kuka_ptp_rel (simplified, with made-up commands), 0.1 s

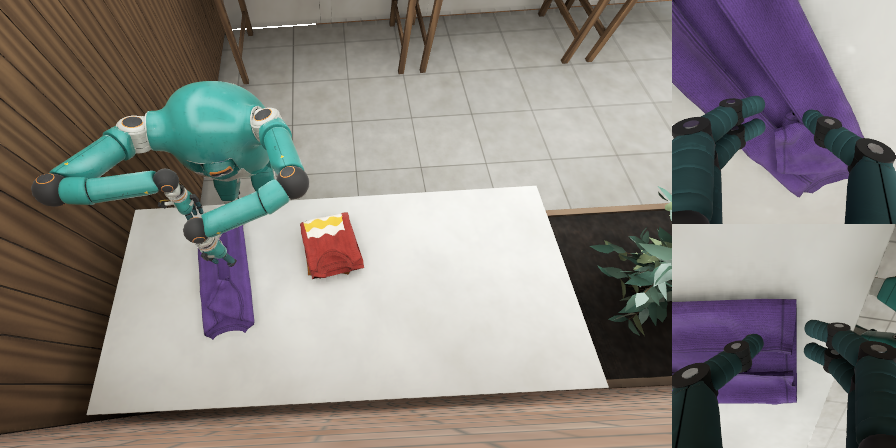R joints 132 57 -85 136 101 -77 -84, 333 -63 870, 5 1 -100, -98 -18 -5, 36, tips 0 -27 146, 12 26 147, -12 26 147. L joints 131 53 -89 98 105 -81 -44, 513 57 885, 3 -2 -100, 44 90 0, 33, tips 0 26 146, 12 -25 147, -12 -25 147. Torso joints 355. Base. Camera 915 465 1963, -43 -2 -90, 4 100 -4

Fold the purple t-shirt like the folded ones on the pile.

R: GRIP(36.1)
L: PTP_REL {A1 -0.10, A2 0.86, A3 0.38, A4 2.22, A5 -0.24, A6 0.12, A7 -0.84}
